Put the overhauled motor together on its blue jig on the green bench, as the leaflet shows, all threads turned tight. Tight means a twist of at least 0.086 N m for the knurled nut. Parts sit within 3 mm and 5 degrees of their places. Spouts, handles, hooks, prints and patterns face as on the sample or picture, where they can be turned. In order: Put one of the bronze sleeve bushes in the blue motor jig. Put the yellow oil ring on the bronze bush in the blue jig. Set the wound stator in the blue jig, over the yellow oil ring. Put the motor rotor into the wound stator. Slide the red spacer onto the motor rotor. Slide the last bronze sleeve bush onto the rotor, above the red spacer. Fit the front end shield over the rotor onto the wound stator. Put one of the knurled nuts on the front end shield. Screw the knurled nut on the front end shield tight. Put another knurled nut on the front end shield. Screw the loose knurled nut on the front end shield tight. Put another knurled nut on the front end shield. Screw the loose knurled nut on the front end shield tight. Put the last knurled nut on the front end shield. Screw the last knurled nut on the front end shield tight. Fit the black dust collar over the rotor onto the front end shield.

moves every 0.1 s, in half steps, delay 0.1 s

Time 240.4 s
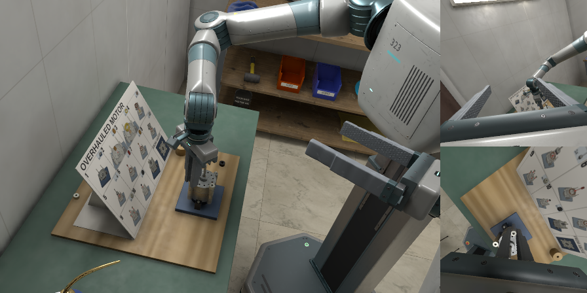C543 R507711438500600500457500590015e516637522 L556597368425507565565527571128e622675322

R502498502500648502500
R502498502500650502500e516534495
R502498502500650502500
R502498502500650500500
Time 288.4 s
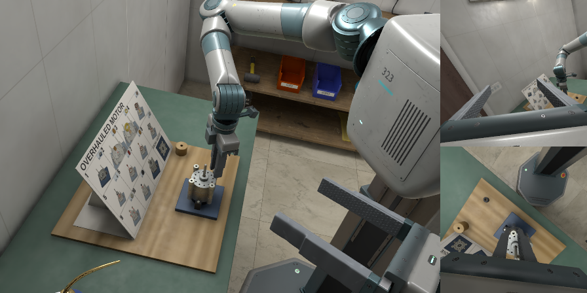C543 R525711450500600500553500415022e517626532 L539597334425507565565527571128e605675288

R502498500500400500500
R502498500502446500500
hold
hold
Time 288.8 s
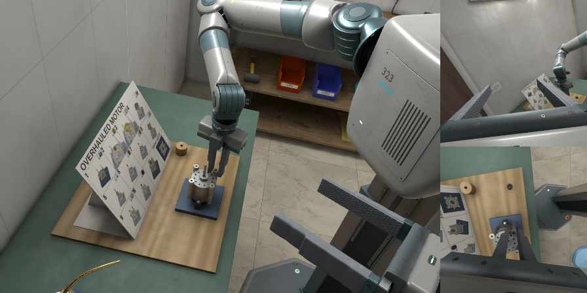C543 R525711450500600500590500456022e516624531 L539597334425507565565527571128e605675288

hold
hold
R502498500500550500489
R502498500500598502500
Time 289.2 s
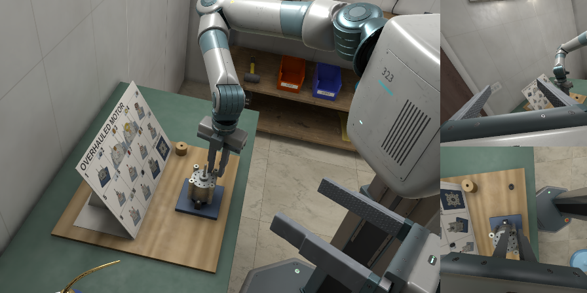C543 R525711449500600501588500452015e516624531 L539597334425507565565527571128e605675288

R502498500500636502500
R502498500500648502500e511520507
R504498500498650500500
R504498500498650500500
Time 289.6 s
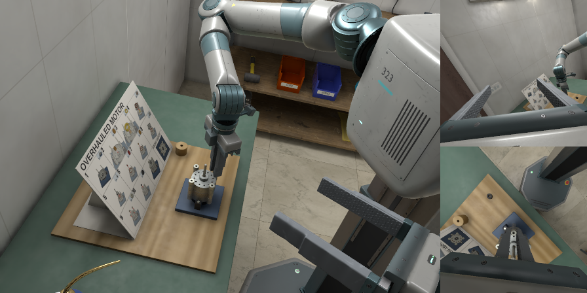C543 R525711450500600501524501403015e518628532 L539597334425507565565527571128e605675288

R504498500498650500500
R504498500500650500500
R504498498500650500500e512524503
R504498498500650500500
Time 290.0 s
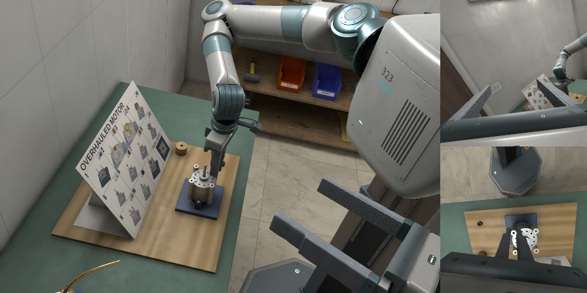C543 R525711450500600500440500420015e521632533 L539597334425507565565527571128e605675288

R504498498500650500500
R502498498500650502500
R502498498500652502500e514526501
R502498498498652502500
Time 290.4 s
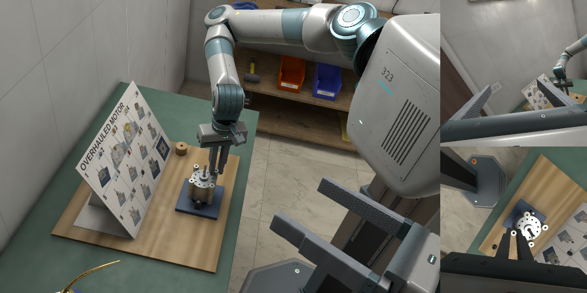C543 R525711450500600501400500495015e523637534 L539597334425507565565527571128e605675288

R502498498498650502500
R502498498498650502500e516524501
R502498498500650502500
R500498498500650502500
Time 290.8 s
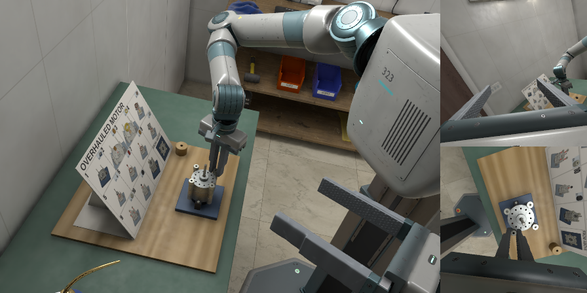C543 R525711450500600500433500574015e526641534 L539597334425507565565527571128e605675288

R500498498500650502500
R500498498500650502500
R500498498500650502500e518530496
R500498498500652502500
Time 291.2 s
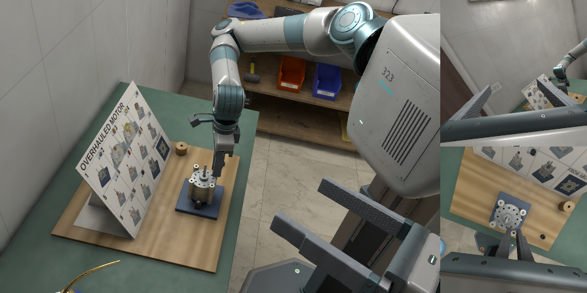C543 R525711450500600500515500599015e530647534 L539597334425507565565527571128e605675288

R500498500500652502500
R500498500500642500500
R500498500500600500500
R500498500500554500500
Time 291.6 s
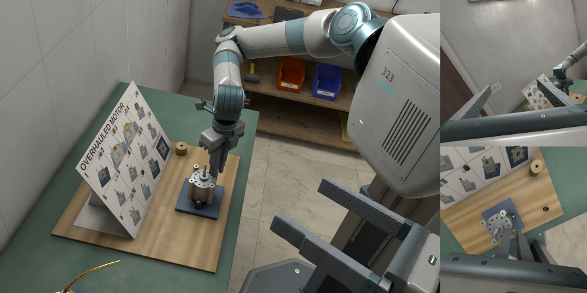C543 R525711449500600500582500557015e534652533 L539597334425507565565527571128e605675288

hold
hold
hold
hold
R500498500500450502510e484482501
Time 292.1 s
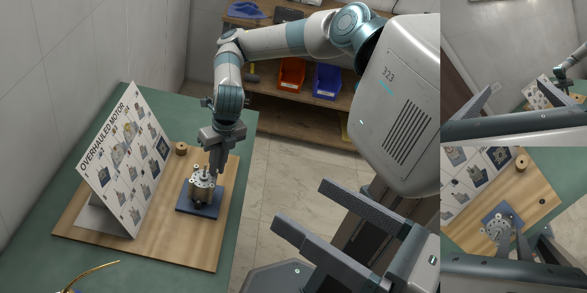C543 R525711449500600500587500550015e534653533 L539597334425507565565527571128e605675288

R500498500500402502507
R500498500500362500500
R504498502500352500500
R504498502500350500500
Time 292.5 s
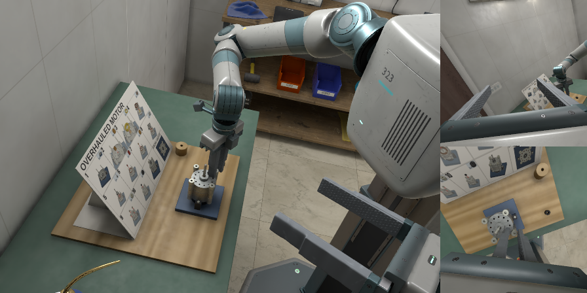C543 R525711449500600500548500588022e530648534 L539597334425507565565527571128e605675288

R504498502500350500500
R502498500500350500500e476466500
R502498500500350500500
R502498500500350500500
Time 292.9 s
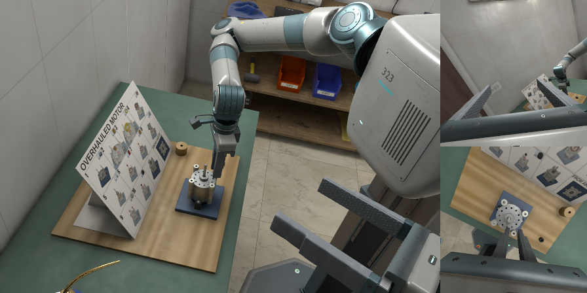C543 R525711449500600500462500593022e527642534 L539597334425507565565527571128e605675288

R502498500500350500500
R502498500500350500500
R502498502500350500500e482470496
R502498500500350500500
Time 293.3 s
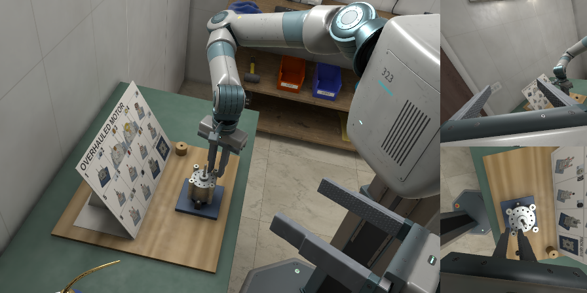C543 R525711449500600500405500530022e524638534 L539597334425507565565527571128e605675287

R502498502500350500500
R502498500500350500500
R502498502502350500500
R502498500502350500500e479472492
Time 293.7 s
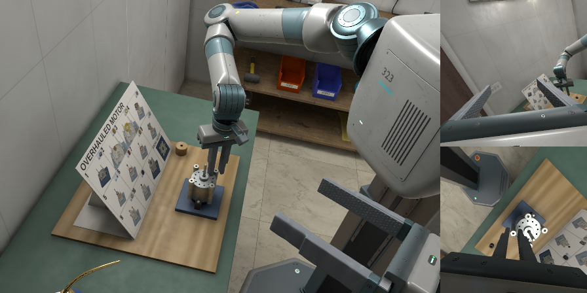C543 R525711450500600500416500445022e522633534 L539597334425507565565527571128e605675288

R502498500502348500500
R502498500500348498500
R502498500500350498500
R502498502500350500500
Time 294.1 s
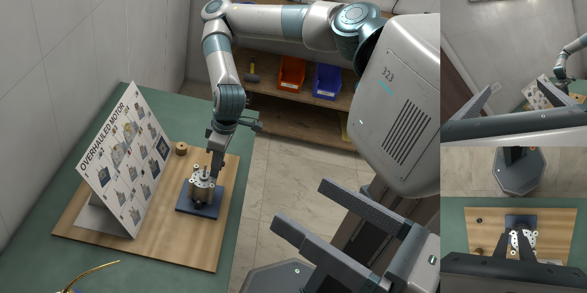C543 R525711449500600500490500401022e519629533 L539597334425507565565527571128e605675288

R502498500500350500500
R502498500500350500500e481472490
R502498500500358500500
R502498500500398500500
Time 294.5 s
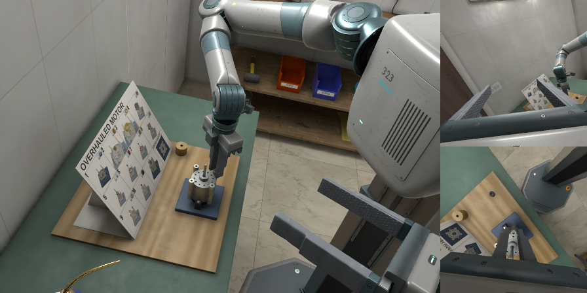C543 R525711450500600500570500429022e516625532 L539597334425507565565527571128e605675288

hold
hold
hold
hold
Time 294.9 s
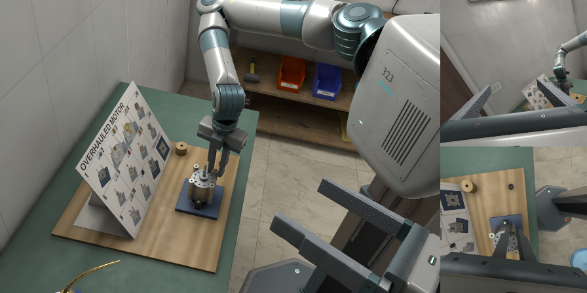C543 R525711450500600500590500456022e516624532 L539597334425507565565527571128e605675288

R502498500500550500487
R502500500500598500500
R502500500500636500500
R502500500500648500500
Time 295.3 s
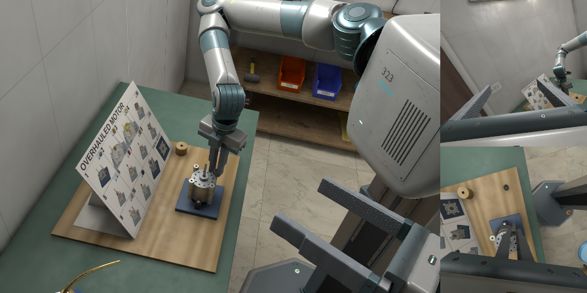C543 R525711450500600500571500429015e517626532 L539597334425507565565527571128e605675288

R502500500500652500500e512522503
R502500500500652500500
R502498500500652500500
R502498500500650500500
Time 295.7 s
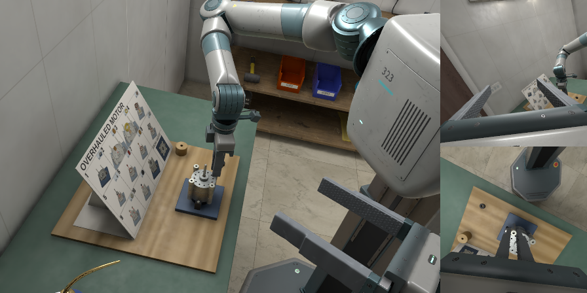C543 R525711450500600500490500400015e520630533 L539597334425507565565527571128e605675288

R502498500500650500500
R502498500500650500500e512524499
R502498498500652500500
R502498498500652500500
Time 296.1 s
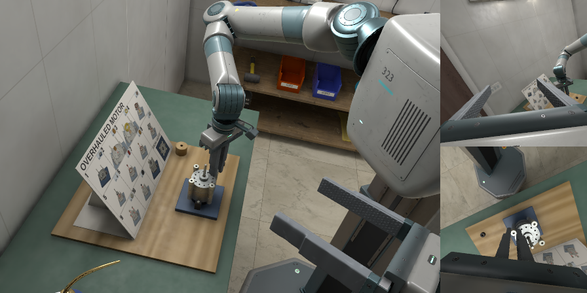C543 R525711450500600500417500445015e522634534 L539597334425507565565527571128e605675288

R502498498500652500500
R502498498500652500500e512524499
R502498498500652500500
R502498498500652500500
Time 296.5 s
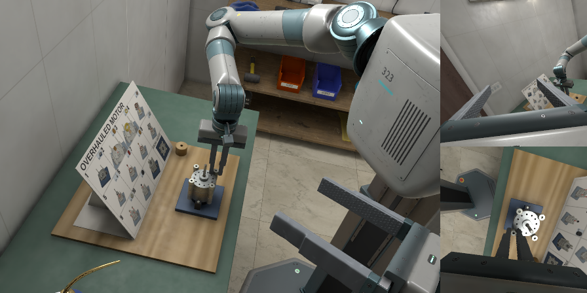C543 R525711450500600500405500530015e525639534 L539597334425507565565527571128e605675288

R502498498500650500500
R502498498500650500500
R502498498500652500500e516528497
R500498498500644502500
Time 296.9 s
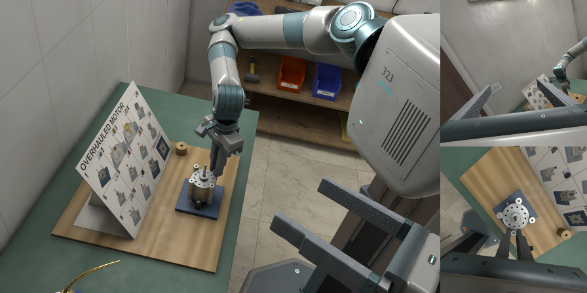C543 R525711450500600500463500593015e528644534 L539597334425507565565527571128e605675288

R500498500500602502500
R500498500500554502500
hold
hold
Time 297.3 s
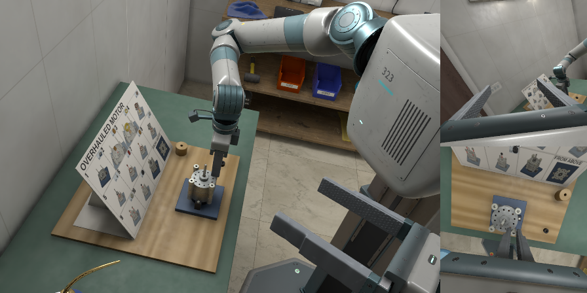C543 R525711450500600500518500598015e530646534 L539597334425507565565527571128e605675288

hold
R500498500500500500500
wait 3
R500498500500530500500
R500498500500562500500
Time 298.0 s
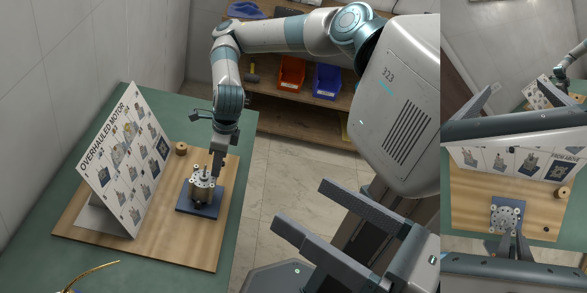C543 R525711450500600500520500598015e530646534 L539597334425507565565527571128e605675288

R500498500500586502500
R500498500500588502500
R500498500500564502500
hold
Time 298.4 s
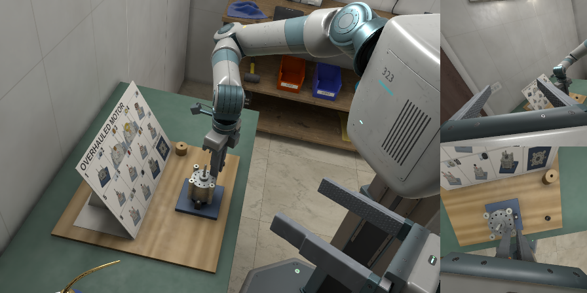C543 R525711450500600500561500579015e532650534 L539597334425507565565527571128e605675288

R502498498500512500500
hold
hold
hold
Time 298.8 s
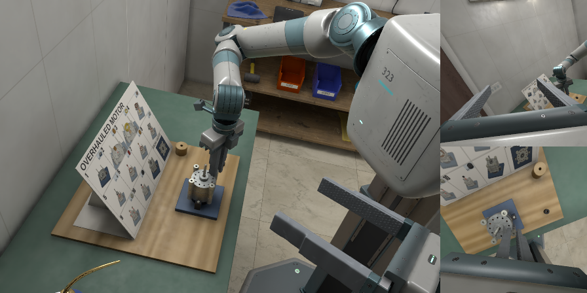C543 R525711450500600500568500573014e532650534 L539597334425507565565527571128e605675288

R504498498500532500500
R504498498500560500500e506510497
R502498498500558500500
hold
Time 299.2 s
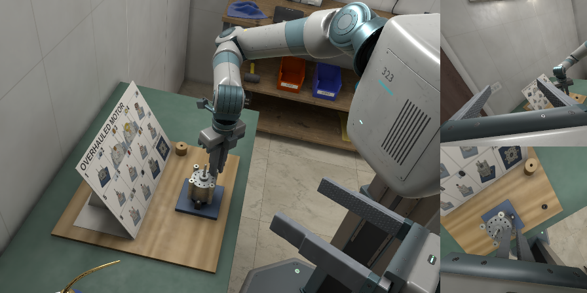C543 R525711450500600501584500555014e533652533 L539597334425507565565527571128e605675288

R502498498
R502498498498504500500
hold
hold
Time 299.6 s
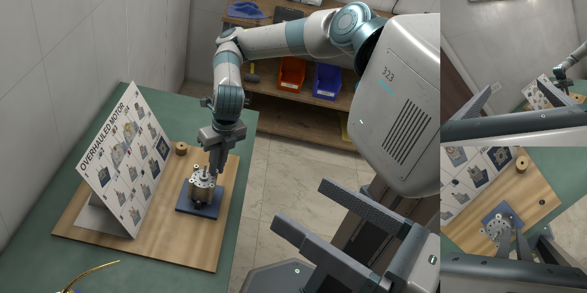C543 R525711450500600500586500550014e533652533 L539597334425507565565527571128e605675288

hold
R502498498500500500515
hold
hold
hold
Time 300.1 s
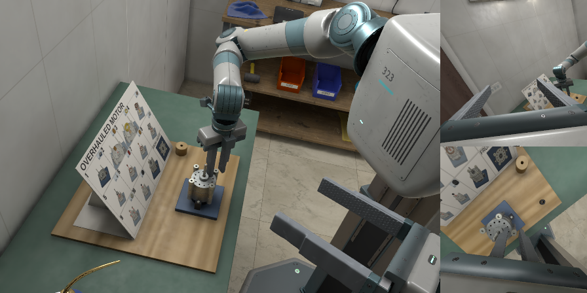C543 R525711449500600500587500550029e533652533 L539597334425507565565527571128e605675288

R504490502
R504474502
R502460502
R502454500
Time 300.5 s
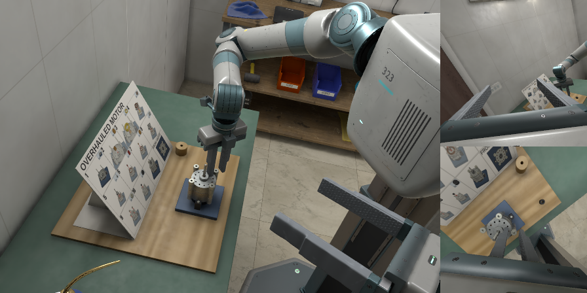C543 R525708450500600500587499550029e532651533 L539597334425507565565527571128e605675288

R502462500
R502476500
hold
hold
